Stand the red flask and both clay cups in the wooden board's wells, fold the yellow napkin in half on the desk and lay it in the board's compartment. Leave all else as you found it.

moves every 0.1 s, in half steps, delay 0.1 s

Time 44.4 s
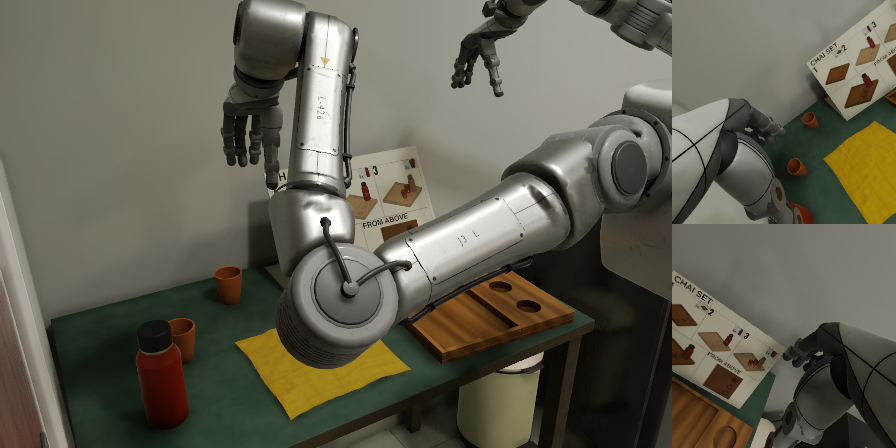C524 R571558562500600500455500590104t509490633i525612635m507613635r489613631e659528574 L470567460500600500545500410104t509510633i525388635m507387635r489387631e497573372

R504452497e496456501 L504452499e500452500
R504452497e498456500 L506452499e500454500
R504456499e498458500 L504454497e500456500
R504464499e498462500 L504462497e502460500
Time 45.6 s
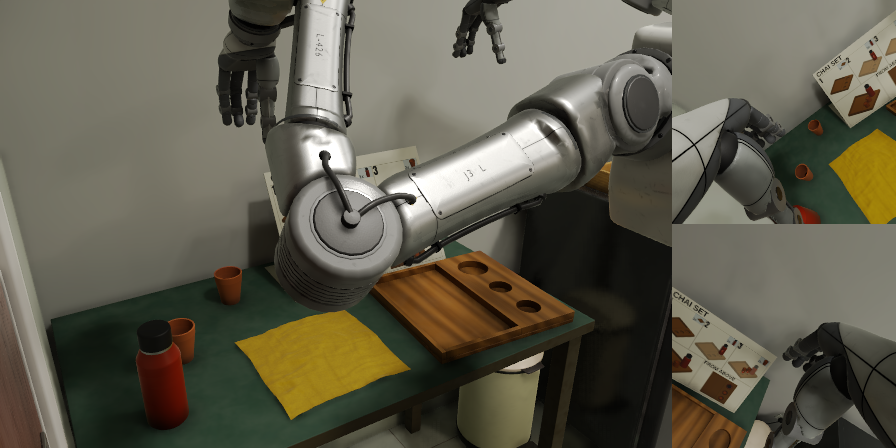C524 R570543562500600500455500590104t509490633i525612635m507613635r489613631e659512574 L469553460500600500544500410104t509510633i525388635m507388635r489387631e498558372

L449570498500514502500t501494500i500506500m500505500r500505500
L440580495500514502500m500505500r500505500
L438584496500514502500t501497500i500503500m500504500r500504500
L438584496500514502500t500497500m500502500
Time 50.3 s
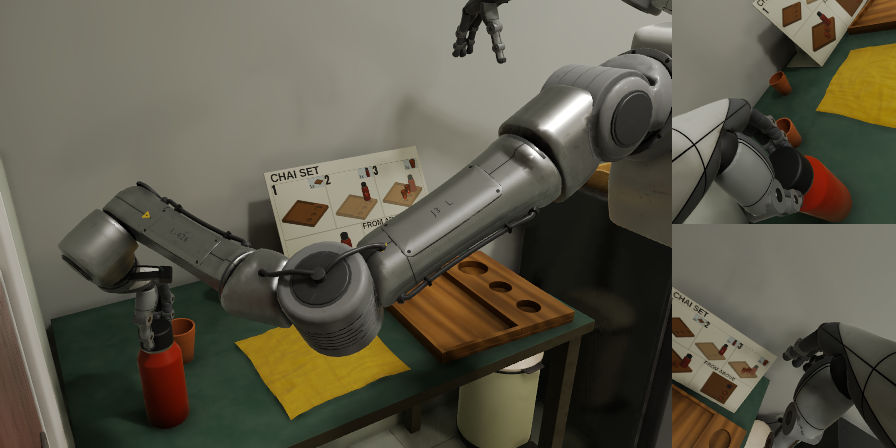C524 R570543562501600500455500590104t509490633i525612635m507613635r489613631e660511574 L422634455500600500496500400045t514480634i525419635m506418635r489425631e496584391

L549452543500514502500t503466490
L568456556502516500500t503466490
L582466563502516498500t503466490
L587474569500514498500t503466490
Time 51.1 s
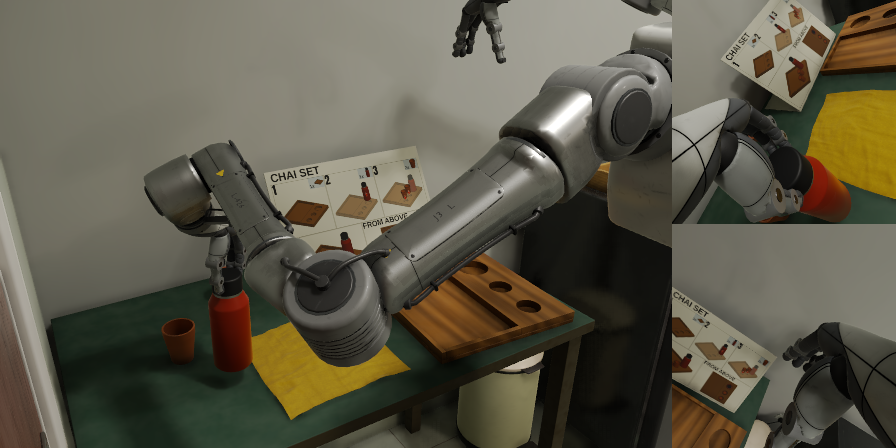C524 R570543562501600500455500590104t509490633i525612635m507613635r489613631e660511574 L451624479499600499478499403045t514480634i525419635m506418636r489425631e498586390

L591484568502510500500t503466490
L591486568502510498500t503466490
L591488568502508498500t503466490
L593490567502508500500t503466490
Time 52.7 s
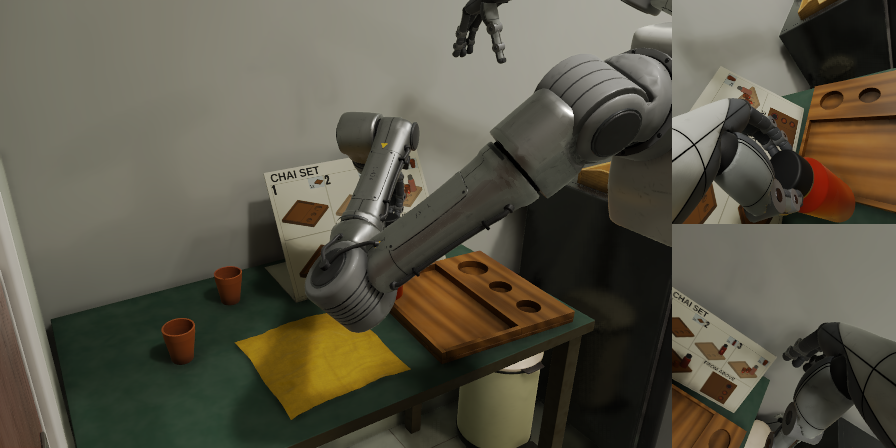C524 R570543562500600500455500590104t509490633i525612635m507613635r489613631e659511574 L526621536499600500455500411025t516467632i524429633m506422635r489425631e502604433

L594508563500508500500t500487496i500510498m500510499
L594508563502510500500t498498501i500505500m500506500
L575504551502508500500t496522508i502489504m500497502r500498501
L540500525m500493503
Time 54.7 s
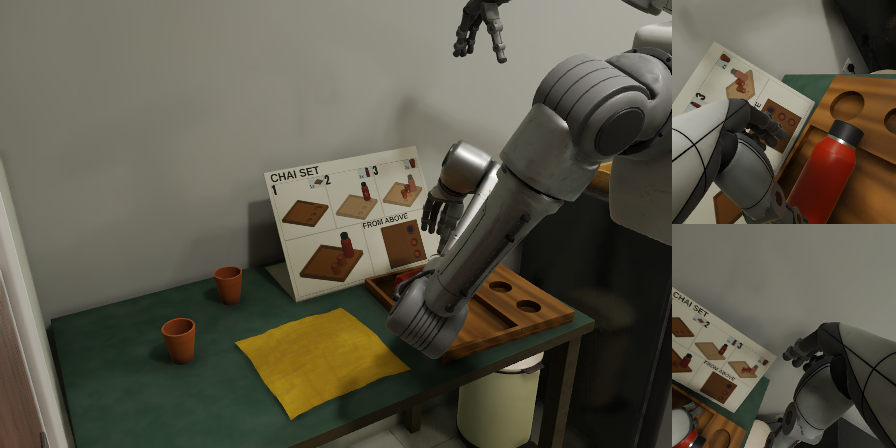C524 R571543562500600500455500590104t509490633i525612635m507613635r489613631e659511574 L553639543482598499504500400095t510504634i525392636m507393635r489393632e531625445

L517528515498466513500
L514526522498468513500
L511522524498468511500
L511518524498472509500
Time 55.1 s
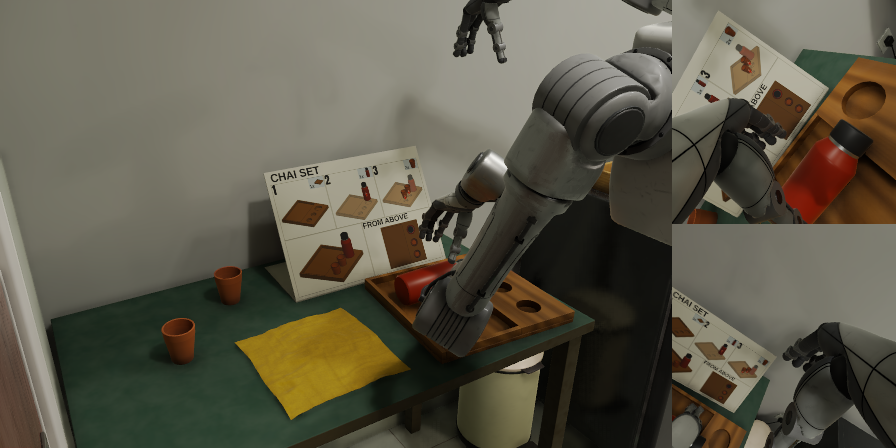C524 R571543562500600500455500590104t509490633i525612635m507613635r489613631e659511574 L556645547475596492528500404100t509507634i525391636m507391635r489391632e543628451

L508512521497478507500
L505506513499486506500
L503502506
hold
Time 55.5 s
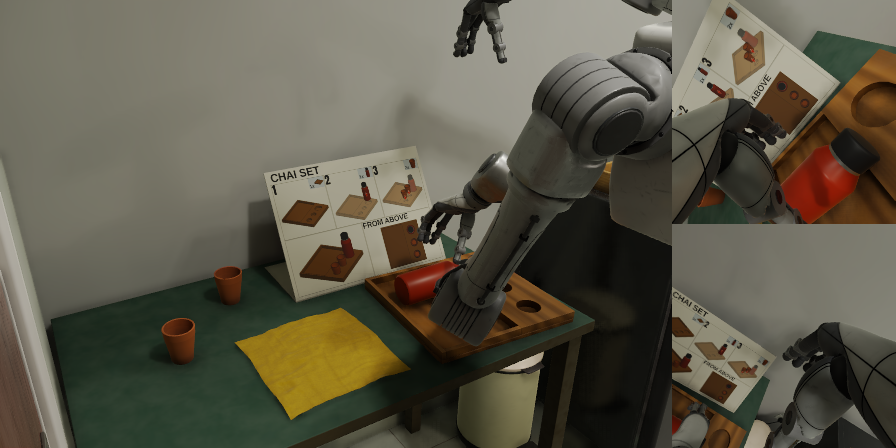C524 R571543562500600500455500590104t509490633i525612635m507613635r489613631e659511574 L557647551472595487542500409100t509507634i525391636m507391635r489391632e550628458

L500498498500500500500
hold
hold
L502498498
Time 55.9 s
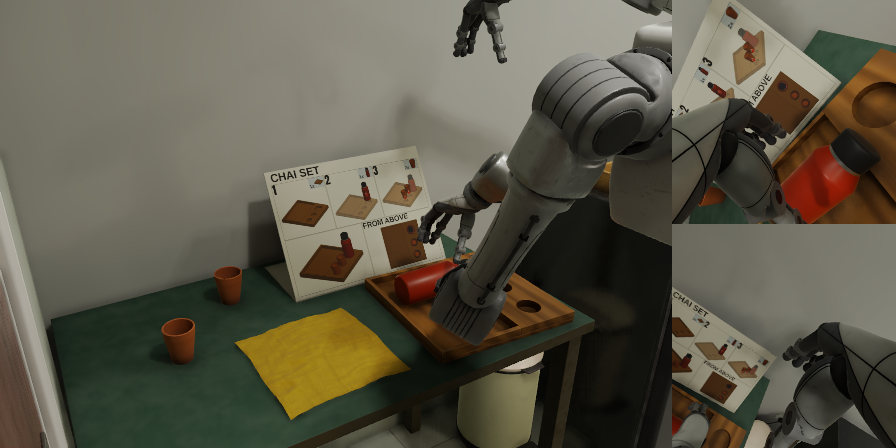C524 R571543562500600500455500590104t509490633i525612635m507613635r489613631e659511574 L557647551472595487542500409100t509507634i525391636m507391635r489391632e550628458

hold
hold
hold
hold
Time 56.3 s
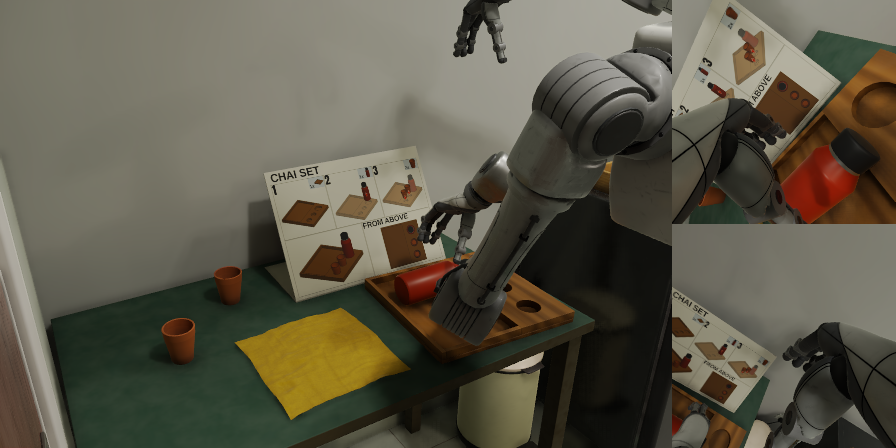C524 R571543562500600500455500590104t509490633i525612635m507613635r489613631e659511574 L557647551472595487542500409100t509507634i525391636m507391635r489391632e550628458

L500502498t500499500i500499500r500499500
L497514496t501496500i500502499m500504500r500503500
L493528497500498500500t501495500i500504500m500505500
L491538496t501495500m500505500r500504500
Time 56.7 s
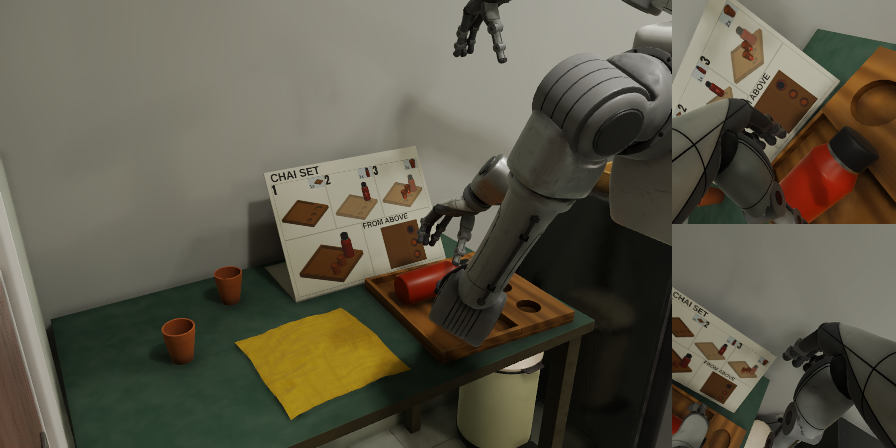C524 R571543562500600500455500590104t509490633i525612635m507613635r489613631e659511574 L556649551472595487542500409095t510504634i525393636m507393635r489392632e550628457

L491542494i500504500m500503500r500504500
L493542493t500493501m500502500
L493540493t500499500i500499500r500500499
L493540493t500499500i500499500r500501500e491500487
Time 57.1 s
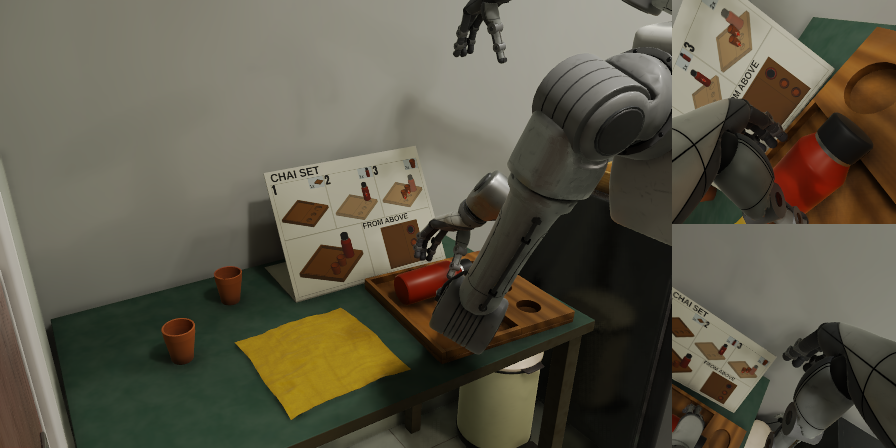C524 R571543562500600500455500590104t509490633i525612635m507613635r489613631e659511574 L554658550472595487543500410085t511498634i525397636m507397635r489396632e550629454

L493540495t500503499i500501499e490500490
L491536496t500502500i500502500r500501500
L493532495
L497518496
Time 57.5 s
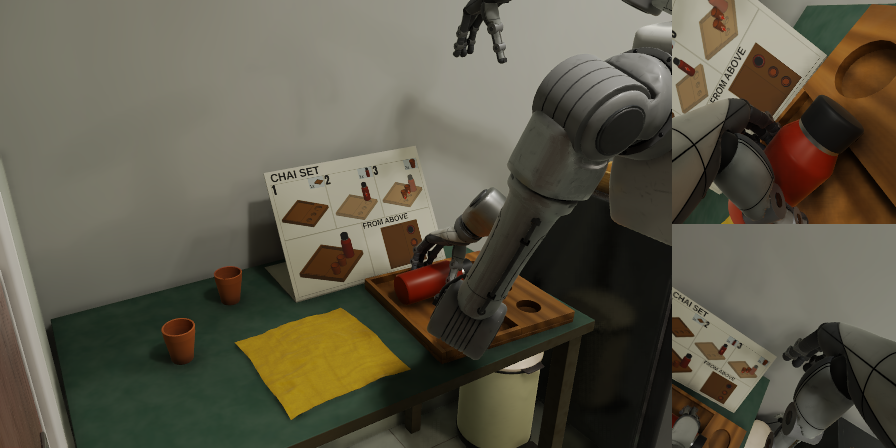C524 R571543562500600500455500590104t509490633i525612635m507613635r489613631e659511574 L553667549472595487543500410087t510500634i525397635m507397635r489397631e548630451

hold
hold
hold
hold
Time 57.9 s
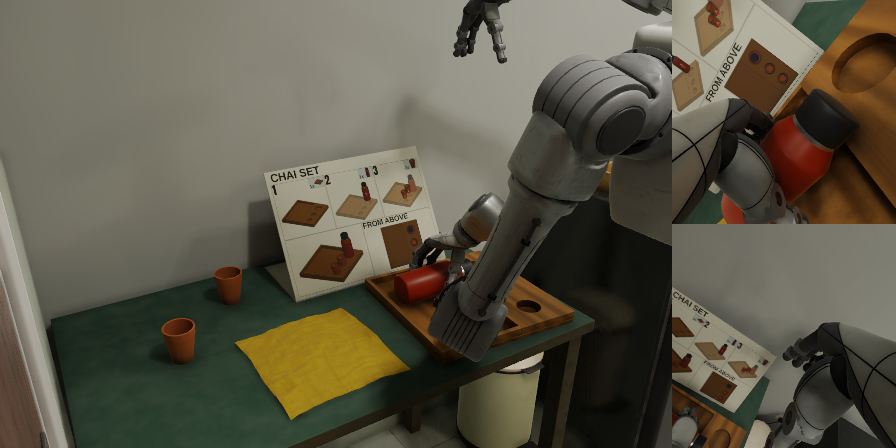C524 R571543562500600500455500590104t509490633i525612635m507613635r489613631e659511574 L552668549472595487543500410087t510501634i525397636m507397635r489397631e548630450

hold
Lt500499500m500502500r500502500
Lt501496500i500504500m500505500r500505500
L502496498t501492500i500508500m500509500r500509500
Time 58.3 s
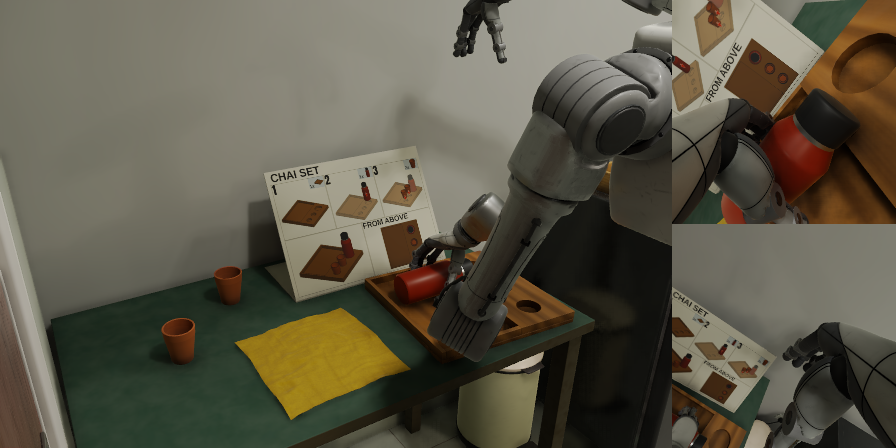C524 R571543562500600500455500590104t509490633i525612635m507613635r489613631e659511574 L552668549472595487543500410086t510500634i525397636m507398635r489398631e548630450

Lt502490500i500510500m500510500r500510500
Lt502489500i500511500m500511500r500511500
Lt502490500i500511500m500500501r499500500
Lt500502500i500511500m500497500r500498500
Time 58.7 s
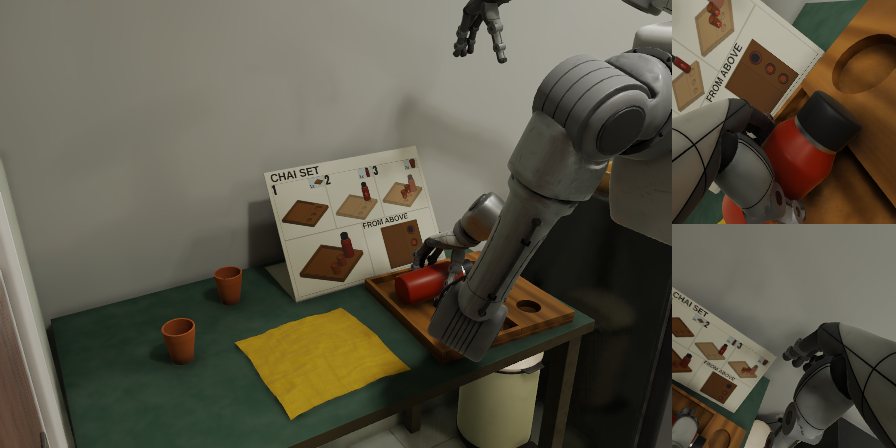C524 R571543562500600500455500590104t509490633i525612635m507613635r489613631e659511574 L552668549472595487543500410066t512491634i525409636m506408635r489408631e548630450

Lt500496500i500501500m500502500r500501500
Lt501482499i499508499m500508499
L500496498t503466495i498514498m500512498r500504500
L500482498t503464493i498518497m500511498r500505500
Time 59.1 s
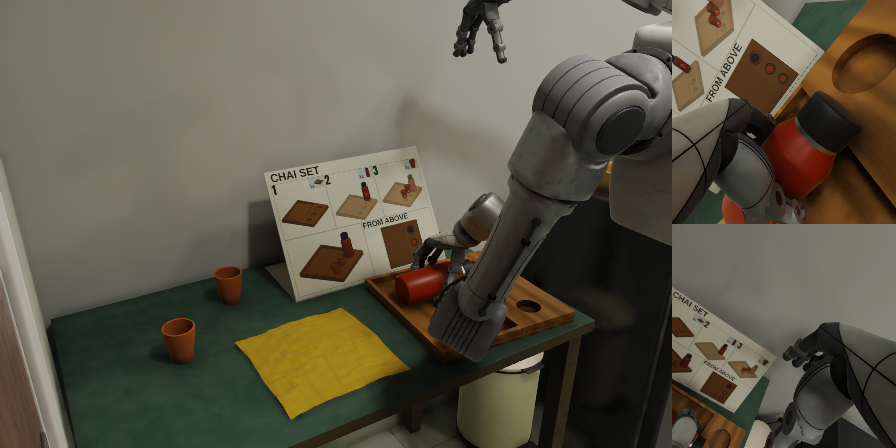C524 R571543562500600500455500590104t509490633i525612635m507613635r489613631e659511574 L552668549472595487543500410064t512490634i525411636m507409636r489407631e548630450

L502464498502500498500t503464493i498520497m500513498
L504452499503500495500t503465493r500506500
L508446498504500491500t502465493
L511452496508500486500t502465493
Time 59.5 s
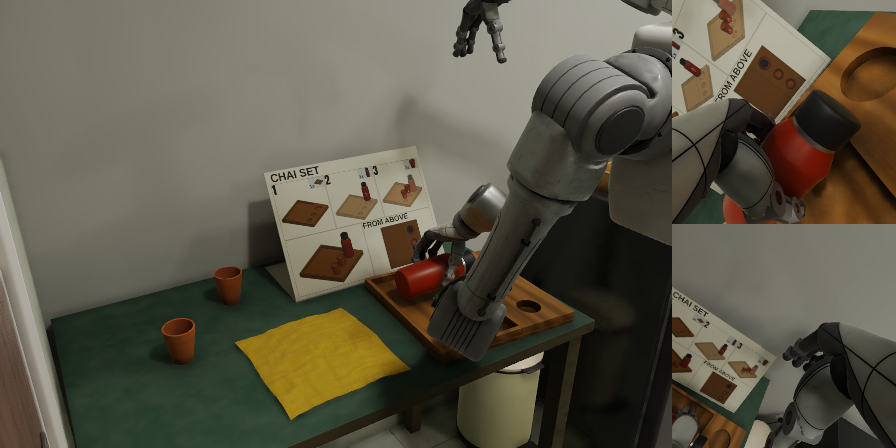C524 R571543562500600500455500590104t509490633i525612635m507613635r489613631e659511574 L553662549474596488543500410062t512488634i525412636m507409636r488407631e548630450

L513460495509500482500t502465493
L516466497510500478500t502465493
L518464500513500475500t502465493e500502490
L521464502515500473500t502465493e502502489
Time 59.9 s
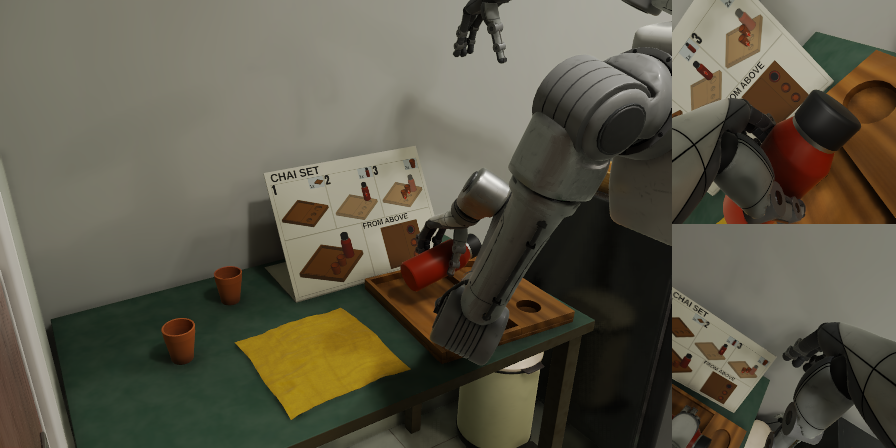C524 R571543562500600500455500590104t509490633i525612635m507613635r489613631e659511574 L556655549489599495543500410062t512488634i525412636m507409636r488408632e549631448

L521466504513500473500t502465493e506504491
L524470508513500473500t502465493e507504495
L524472510513500473500t502465493e495500495
L522476510513500473500t502465493i499520497e491498494
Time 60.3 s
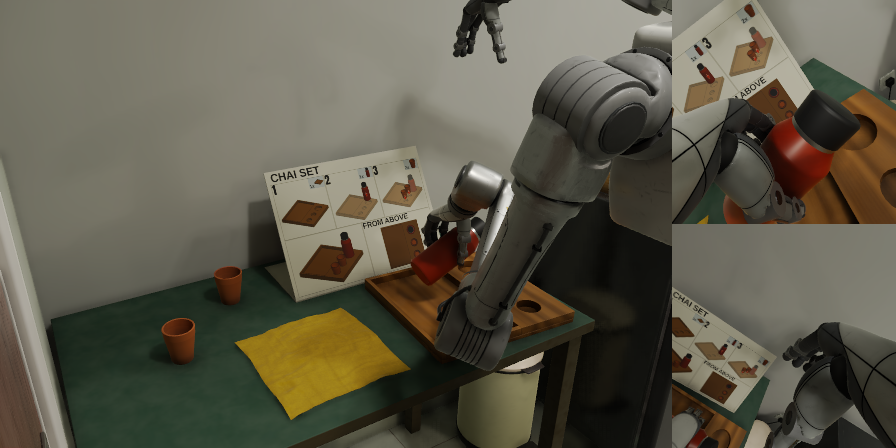C524 R571543562500600500455500590104t509490633i525612635m507613635r489613631e659511574 L562649550509599504543500410062t512488634i525412636m507409636r488408632e550632445

L523476512513500473500t502465493e485496495
L523480514513500473500t502465493e493500495
L523480516515500473500t502465493e503502495
L522484516513500471500t502465493
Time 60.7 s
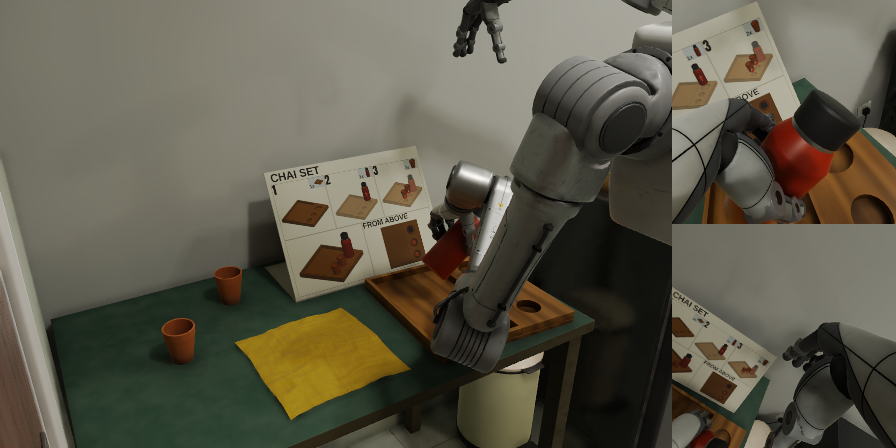C524 R571543562500600500455500590104t509490633i525612635m507613635r489613631e659511574 L567645554529595513542500409062t512488634i525412636m507409636r488408632e548631444

L522486518513500473500t502465493
L522488520513498473500t502465493e499502496
L522490520515498473500t502465493e493500495
L518492521515500473500t502465493e487498496
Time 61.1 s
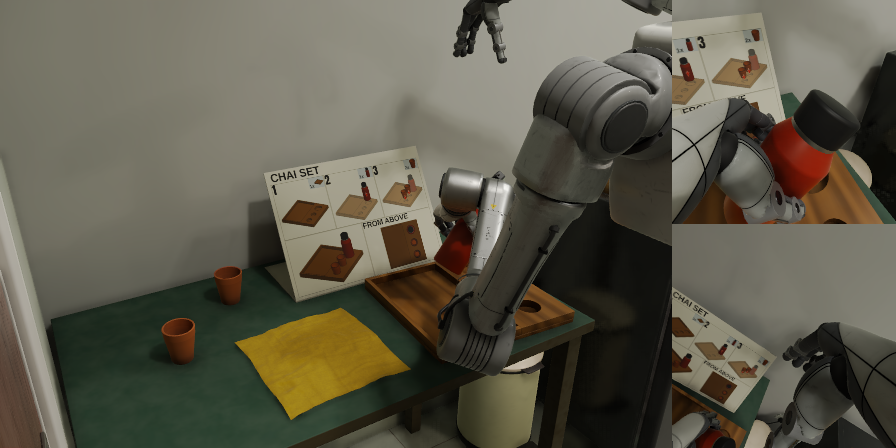C524 R571543562500600500455500590104t509490633i525612635m507613635r489613631e659511574 L573643559547585522543500410062t512488634i525412636m507409636r488408632e550632442

L516496521515500473500t502465493e495498497
L514498522513500473500t502465493
L514498522513500473500t502465493
L514500522513500473500t502465493
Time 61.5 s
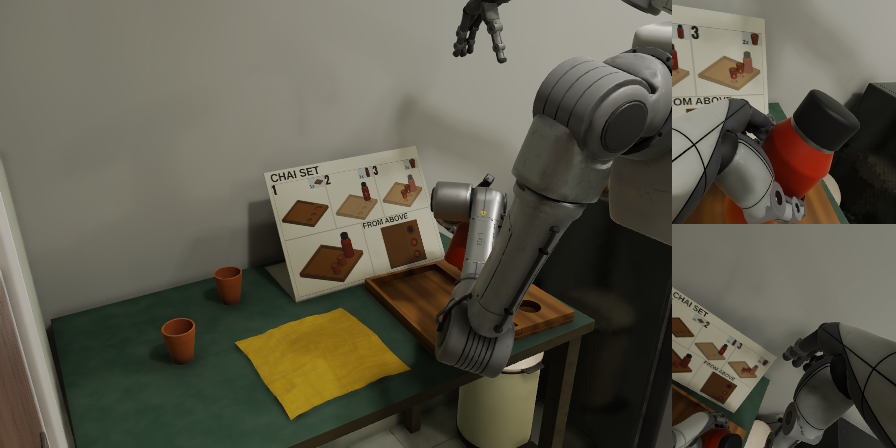C524 R571543562500600500455500590104t509490633i525612635m507613635r489613631e659511574 L577642564564571529542500409062t512488634i525412636m507409636r488408632e549632441

L512502522513500473500t502465493r501506499
L509504523513500473500t501465493
L506506521513498473500t501465493
L504506520513498475500t501465493
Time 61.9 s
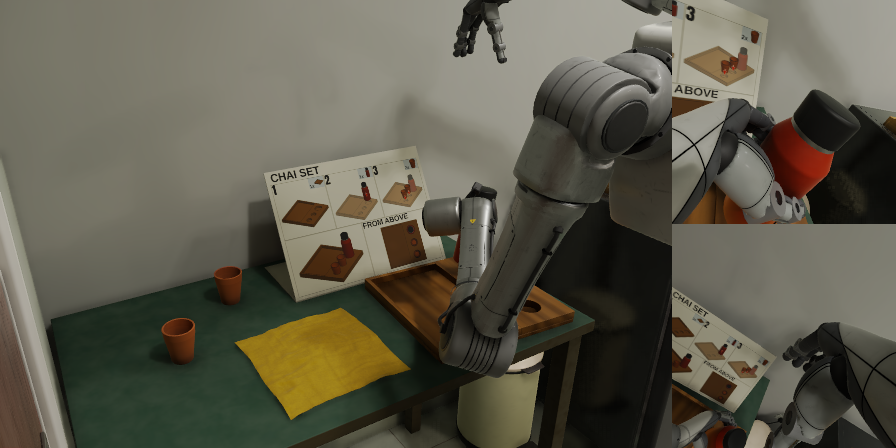C524 R571543562500600500455500590104t509490633i525612635m507613635r489613631e659511574 L580643570576554535542500409062t512489634i525412636m507409636r489408631e551633441

L501506516512500477500t501465493
L500504512509500482500t501465493
L500502508506500489500t501465493
L500498502503498493500t501465493
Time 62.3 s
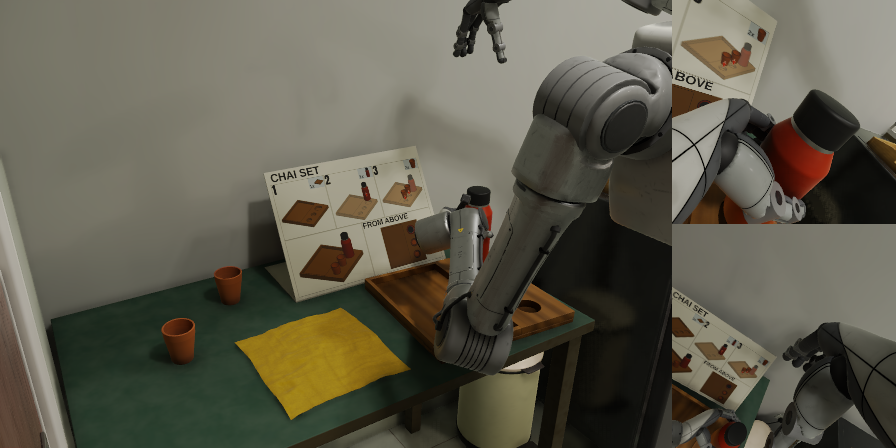C524 R571543562500600500455500590104t509490633i525612635m507613635r489613631e659511574 L580645573584539539542500409062t512489634i525412635m507409636r489408631e549632442

Lt501465493
L502496498500500500500t501465493
Lt501465493
Lt501464493
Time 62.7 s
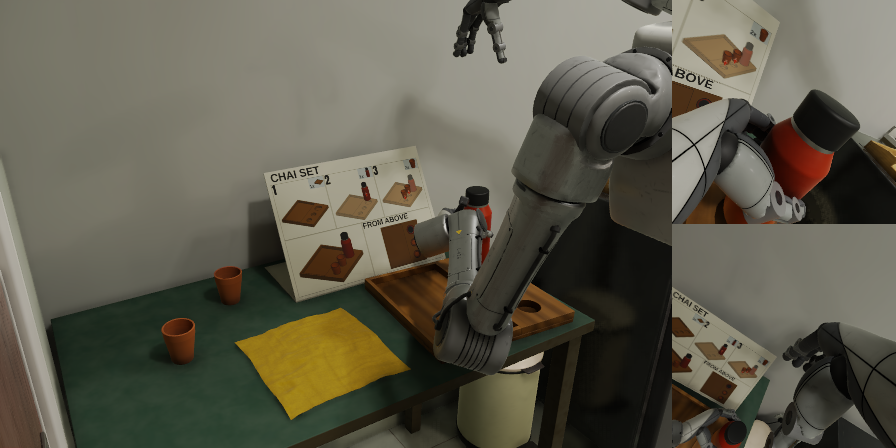C524 R571543562500600500455500590104t509490633i525612635m507613635r489613631e659511574 L580645574584537539542500409062t512489634i525412635m507409636r489408631e549632442

Lt501464493
Lt501465493
L499496496t501465493
Lt501465493
Lt501464493
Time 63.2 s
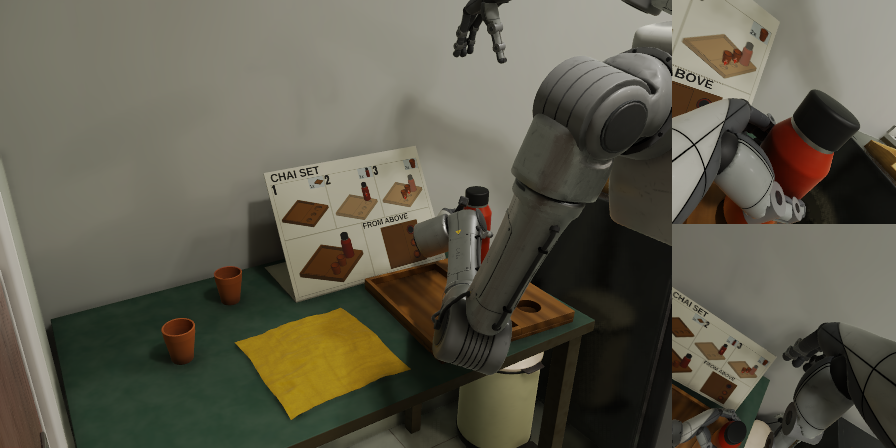C524 R571543562500600500455500590104t509490633i525612635m507613635r489613631e659511574 L580645574584537539542500409062t512489634i525412635m507409636r489408631e549632442

Lt501464493
Lt501464493
Lt501465492
L502500498t501465492
L504510499498500502500t501465493
L504518501497500505500t501464493
L504520501t501465493
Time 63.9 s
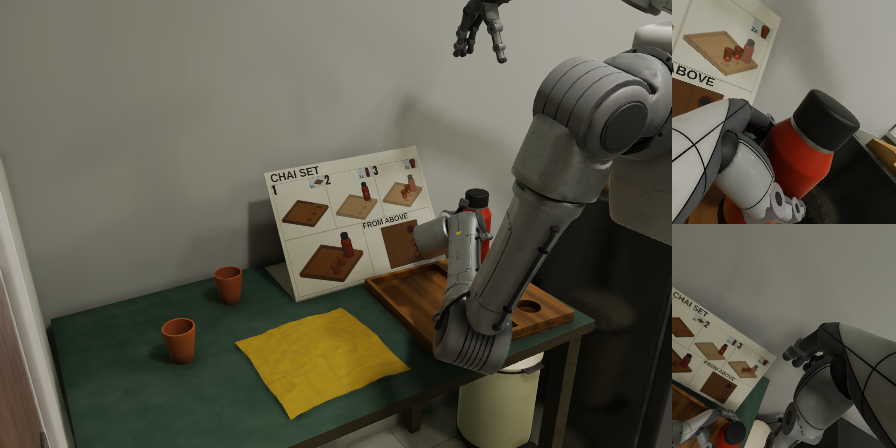C524 R571543562500600500455500590104t509490633i525612635m507613635r489613631e659511574 L580647574584538539542499409062t512489634i525412635m507409636r489408631e549632442

L504522499498500502500t501464493
L502524498t501464493
L502522498t501464493
L500520498t501464493
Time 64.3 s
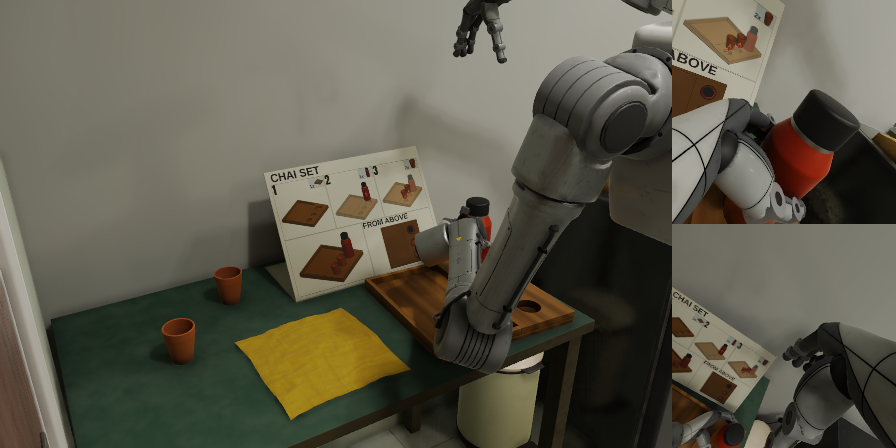C524 R571543562500600500455500590104t509490633i525612635m507613635r489613631e659511574 L581652574584539538542499409062t512489634i525412635m507409636r489408631e549632443

L500512498t501464493
L500504498t501464493
Lt501464493
Lt501465493
Lt501465493
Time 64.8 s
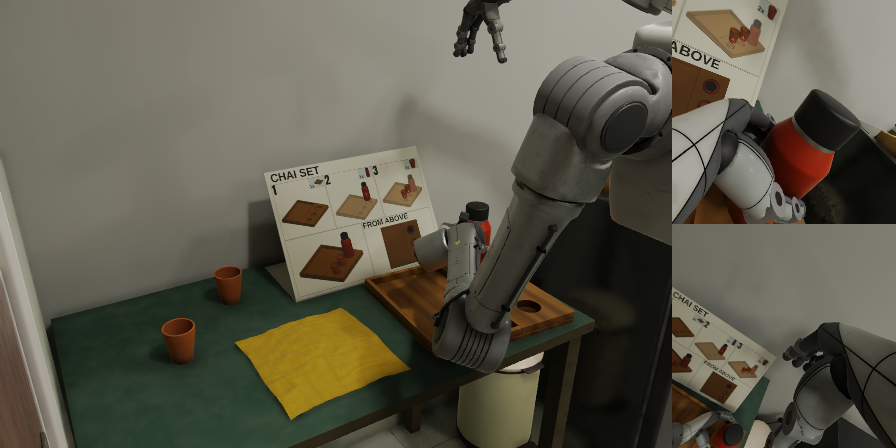C524 R571543562500600500455500590104t509490633i525612635m507613635r489613631e659511574 L581655574584539538542499409062t512489634i525412635m507409636r489408631e548632443

L502502498t500482498i499510499m500507499r500503500
L504500497t500500501i499500500m500501500r499500500
L504498497t500501500i500499500m500499500r500499500
Lr500499500
Lt500500499i500499500m500499500r500499500
Li500499500m500499500r500499500
L493492493t499504500i500495500m500495500r500495500
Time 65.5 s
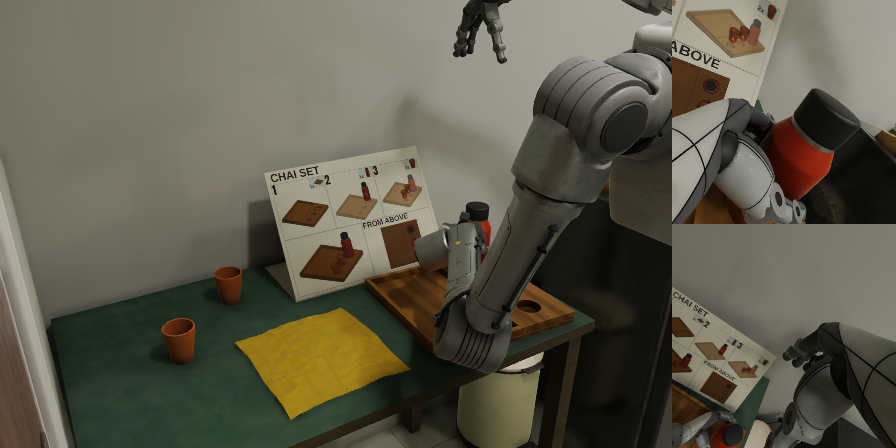C524 R571543562500600500455500590104t509490633i525612635m507613635r489613631e659511574 L581655574583539538542499409066t512491634i525410635m507407636r489406631e549632443

L477480486t499508500i500492500m500492500r500492500
L462470481t499509500i500490500m499490500r500490500
L453466477t499509500i499490500m499490500r500490500
L450464473t499508500i499490500m500490500r500490500
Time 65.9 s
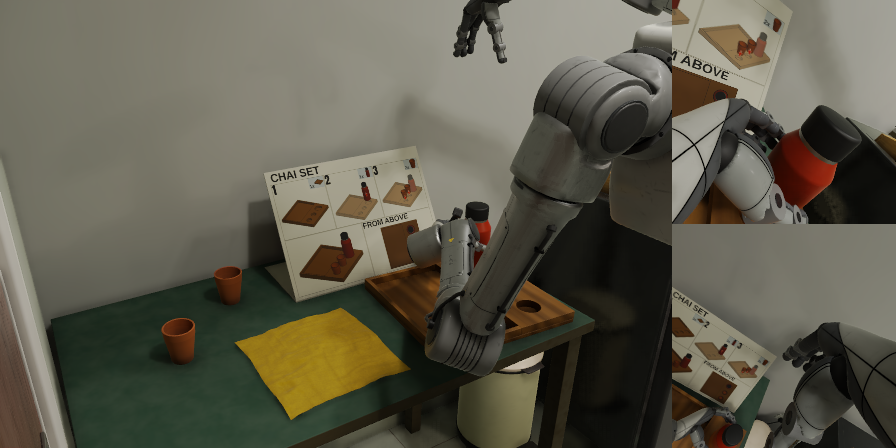C524 R571543562500600500455500590104t509490633i525612635m507613635r489613631e659511574 L575651571583540539542499409084t511499634i526400636m507398636r489397631e545631441

L450462471m500494500
L444462464497500505500i500497500m500498499r500498500
L439462451494500511500m500501499r500501500
L431466438491502518500r500502500
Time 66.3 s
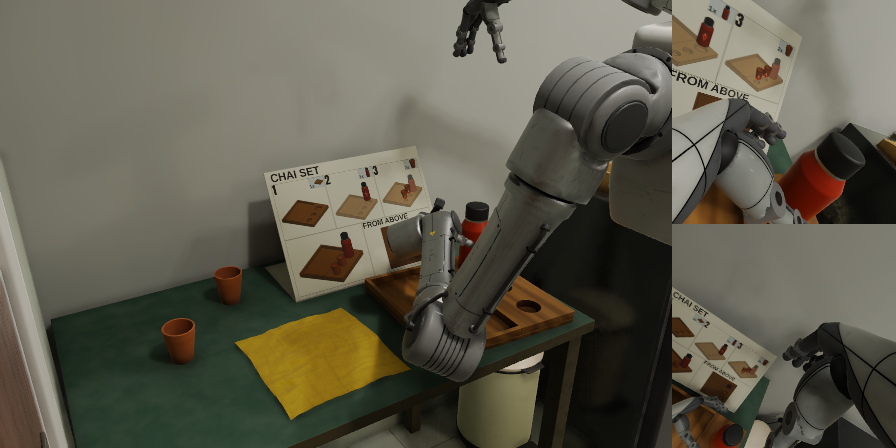C524 R571543562500600500455500590104t509490633i525612635m507613635r489613631e659511574 L563644565582542538543499410098t509506634i525392636m506391635r489389631e536628435

L423468431490502524500m500501500r500502500
L416470433489502527500
L410472438489502527500
L406474445489504525500
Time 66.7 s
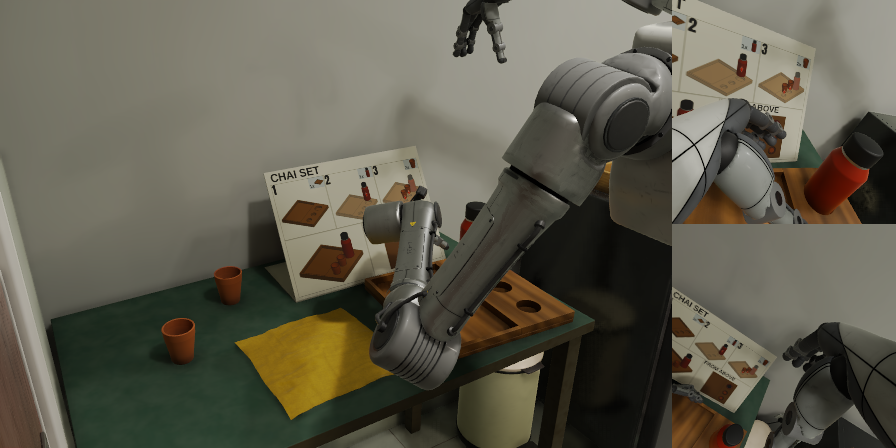C524 R570543562500600500455500590104t509490633i525612635m507613635r489613631e659511574 L546638551574558534542499409097t509506634i525392636m507392635r489392631e524622424

L401478452489504525500
L398478459489502527500
L397480465489502527500
L395484472489502525500
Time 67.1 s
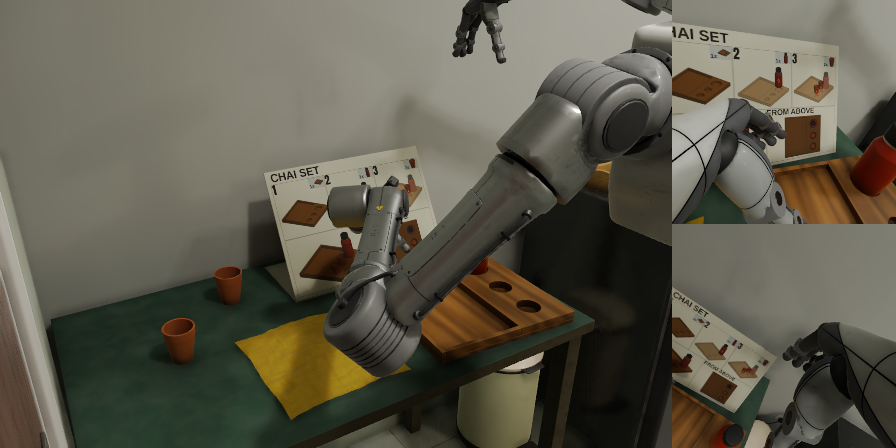C524 R570543562500600500455500590104t509490633i525612635m507613635r489613631e659511574 L524634541562573528541500409097t509506634i525392636m507392635r489392631e509610416

L393488476489500525500
L393492482489500525500
L392492489489502525500
L391498493489502525500
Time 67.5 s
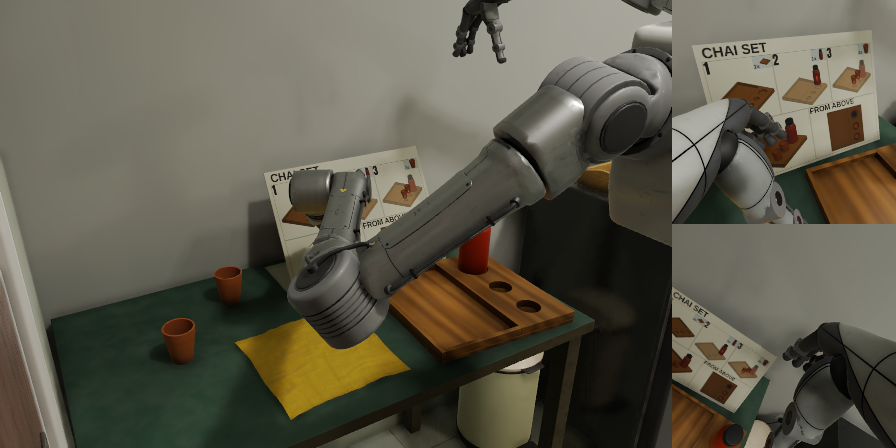C524 R570543562500600500455500590104t509490633i525612635m507613635r489613631e659511574 L501633537548585521540500409097t509506634i525392636m507392635r489392631e498597414

L390502499489500527500
L393506505491500526500
L394510511490500524500
L395516514490500524500
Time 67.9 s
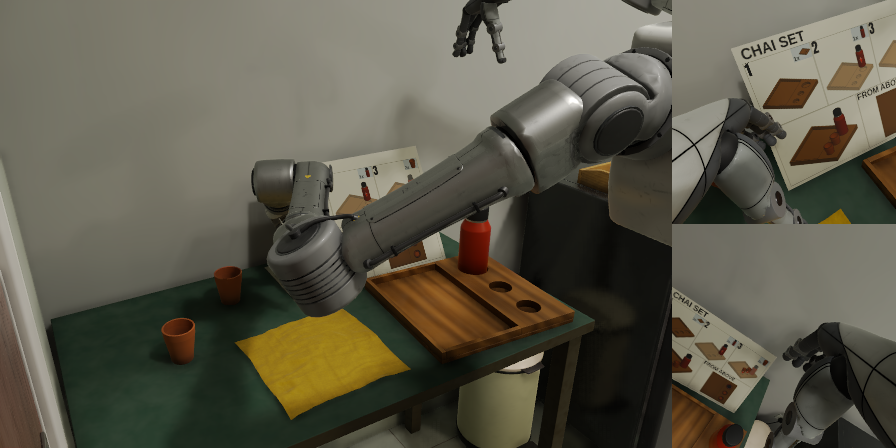C524 R570543562500600500455500590104t509490633i525612635m507613635r489613631e659511574 L476634537533593514540500408097t509506634i525392636m507392635r489392631e491588419

L396522520489500527500
L399528528489500527500
L405534533491500526500
L412540538491502526500
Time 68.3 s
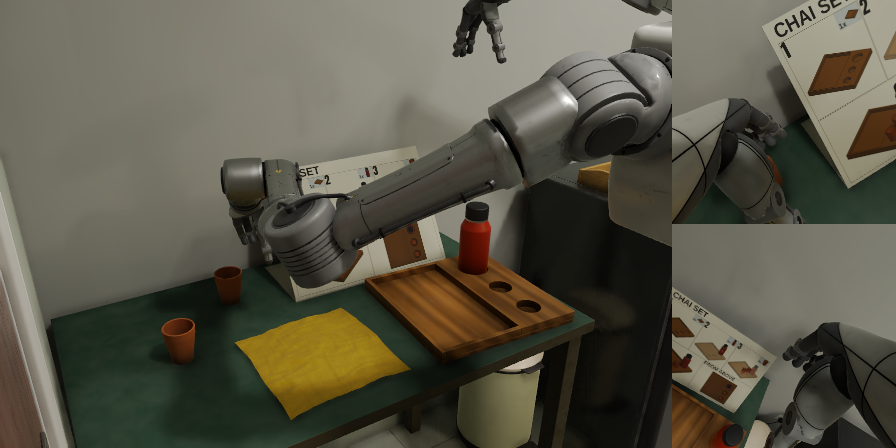C524 R570543562500600500455500590104t509490633i525612635m507613635r489613631e659511574 L453640541517598506539499408097t509506634i525392636m507392635r489392631e489584431

L416544541490502524500
L432540538492500522500
L453530530495500517500
L475518519498500513500
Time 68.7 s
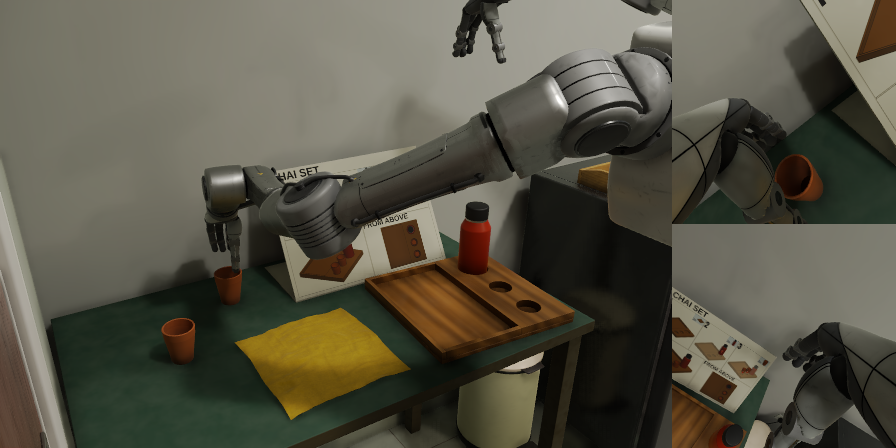C524 R570543562500600500455500590104t509490633i525612635m507613635r489613631e659511574 L436649549503600500538499408097t509506634i525392636m506392635r489392631e491583451

hold
hold
hold
L504498499
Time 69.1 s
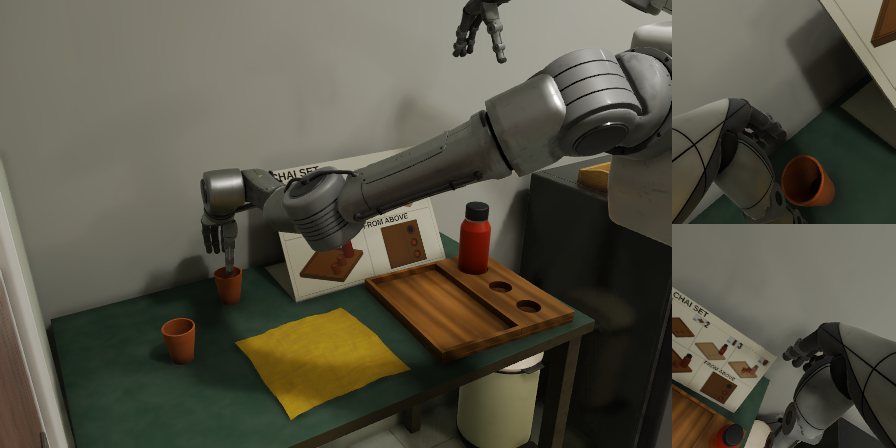C524 R570543562500600500455500590104t509490633i525612635m507613635r489613631e659511574 L433651551499600500538500408097t509506634i525392636m506392635r489392631e493583457

hold
hold
hold
hold
L506496499
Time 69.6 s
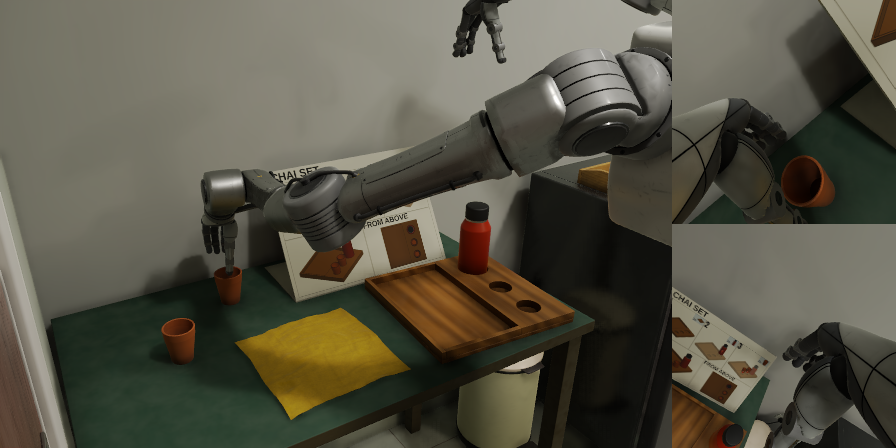C524 R570543562500600500455500590104t509490633i525612635m507613635r489613631e659511574 L433651551499600500538500408097t509506634i525392636m506392635r489392631e493584457

hold
L506496499
hold
hold
L504512497t500498500i500501500m500502500r500502500
